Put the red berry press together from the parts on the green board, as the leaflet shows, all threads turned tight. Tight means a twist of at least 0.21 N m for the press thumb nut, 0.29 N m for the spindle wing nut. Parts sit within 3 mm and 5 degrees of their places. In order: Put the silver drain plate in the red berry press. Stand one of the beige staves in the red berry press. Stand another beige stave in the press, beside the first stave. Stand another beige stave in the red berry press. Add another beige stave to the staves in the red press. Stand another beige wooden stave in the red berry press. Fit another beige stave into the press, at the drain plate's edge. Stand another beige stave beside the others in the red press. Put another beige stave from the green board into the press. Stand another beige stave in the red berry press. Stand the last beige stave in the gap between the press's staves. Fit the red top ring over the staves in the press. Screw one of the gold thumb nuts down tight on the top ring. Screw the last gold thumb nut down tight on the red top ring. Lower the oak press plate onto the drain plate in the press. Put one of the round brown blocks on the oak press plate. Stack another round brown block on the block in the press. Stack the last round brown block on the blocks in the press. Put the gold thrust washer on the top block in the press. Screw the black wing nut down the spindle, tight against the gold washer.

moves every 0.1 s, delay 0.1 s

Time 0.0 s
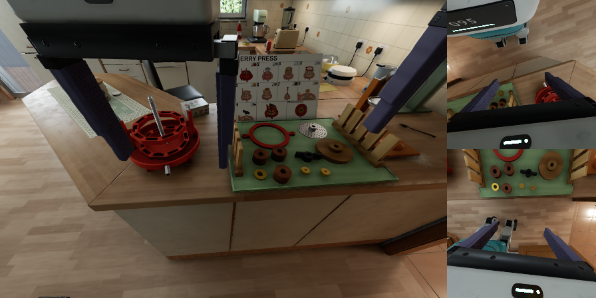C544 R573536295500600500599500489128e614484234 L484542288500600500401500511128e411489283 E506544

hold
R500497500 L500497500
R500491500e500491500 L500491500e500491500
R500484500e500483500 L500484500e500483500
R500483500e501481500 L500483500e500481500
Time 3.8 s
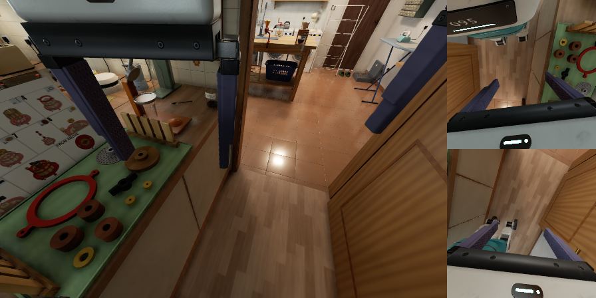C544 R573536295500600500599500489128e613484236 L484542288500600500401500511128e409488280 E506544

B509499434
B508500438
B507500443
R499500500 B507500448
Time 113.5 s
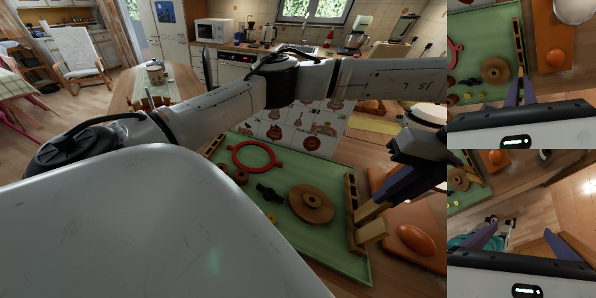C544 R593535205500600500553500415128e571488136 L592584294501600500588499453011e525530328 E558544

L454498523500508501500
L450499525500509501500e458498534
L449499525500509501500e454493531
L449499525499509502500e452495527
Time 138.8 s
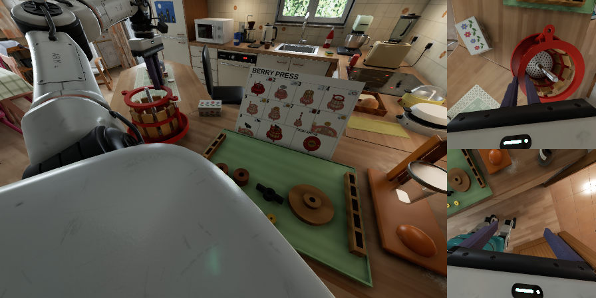C544 R593535205500600500553500415128e571488136 L435569414500600500476500403018e424514340 E558544

L501499498
hold
L500499498
hold
hold
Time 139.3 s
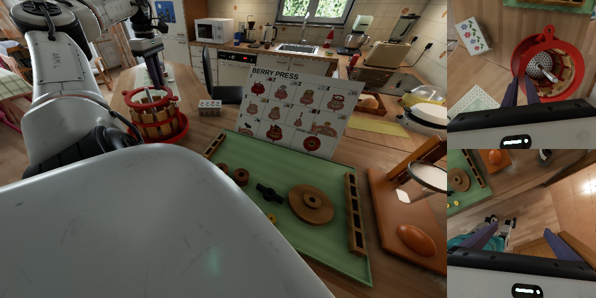C544 R593535205500600500553500415128e571488136 L435569414500600500476500403018e424514340 E558544

L500505499498500501500
L499510498
L499512499498500500500
L500511499
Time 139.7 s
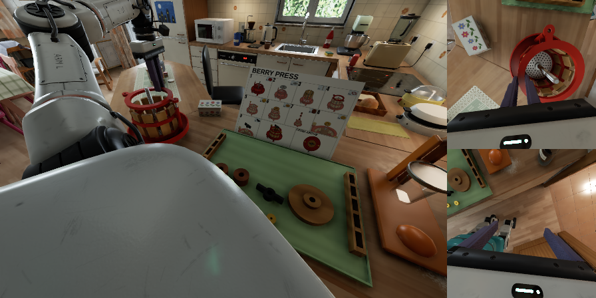C544 R593535205500600500553500415128e571488136 L435571413499600499476499403018e424515340 E558544

L500511499
L500510499500500501510
L500506498500500500508
hold
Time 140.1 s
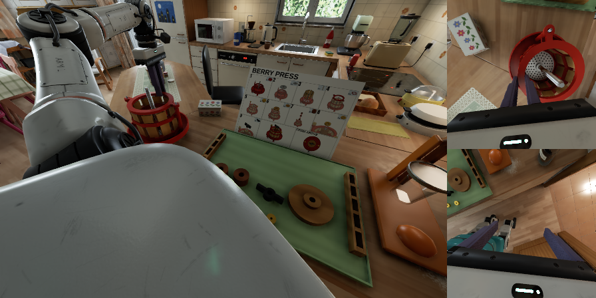C544 R593535205500600500553500415128e571488136 L435576413499600499476499403018e423517341 E558544

hold
hold
hold
hold
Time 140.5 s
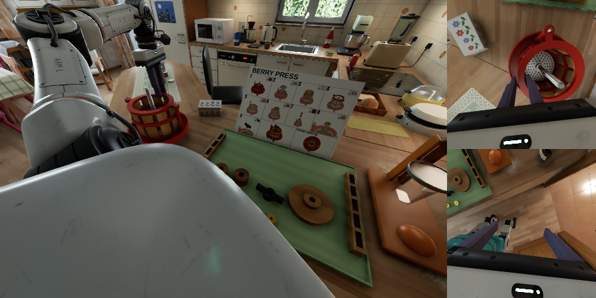C544 R593535205500600500553500415128e571488136 L435576413500600499476499403026e422517340 E558544

hold
hold
hold
L500500501
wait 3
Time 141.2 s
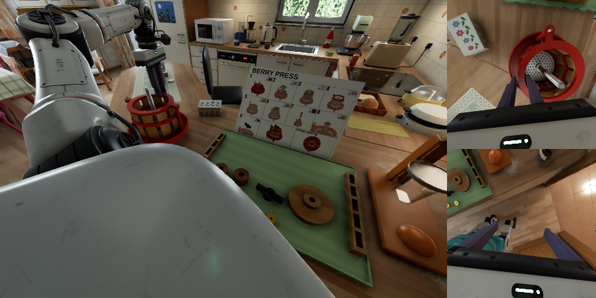C544 R593535205500600500553500415128e571488136 L435576413500600499476499403026e423517341 E558544

L500491500
L502483499
L511484494500496501500
L523489488500492500500
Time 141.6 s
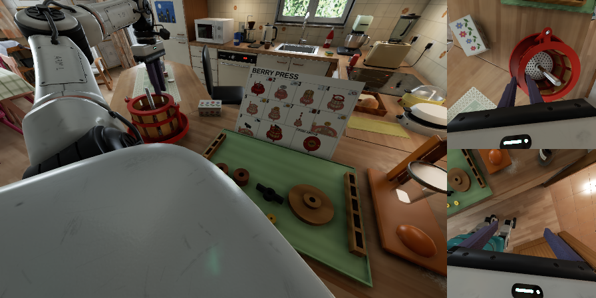C544 R593535205500600500553500415128e571488136 L436572413500600499477499403026e423516341 E558544

L534494481500487500500
L541497475500484500505
L544500472500483500500
L544503470500482499509
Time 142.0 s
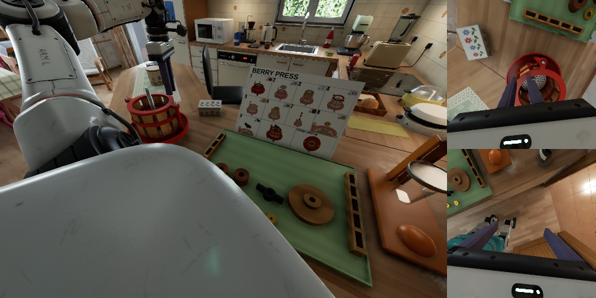C544 R593535205500600500553500415128e571487136 L451570404499600499497499400026e421511337 E558544

L543509469500482499500
L541515469500483499513
L540519468500483499500
L538520467499483499504
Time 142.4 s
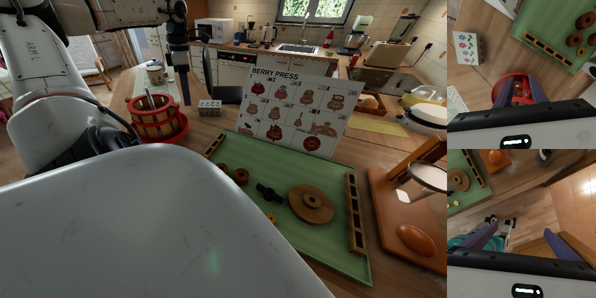C544 R593535205500600500553500415128e571487136 L469574390499600500523500403039e420507334 E558544

L537520466499483499500
L536519465500483499503
L534519463500483499500
L533519462500482499500
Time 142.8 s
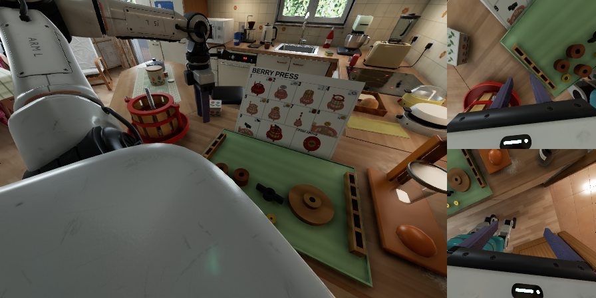C544 R593535205500600500553500415128e571487136 L485583375499600500547500412046e422505335 E558544

L533519461500482499500
L532518460500482499500
L530518459500483499500
L528517458500483499500
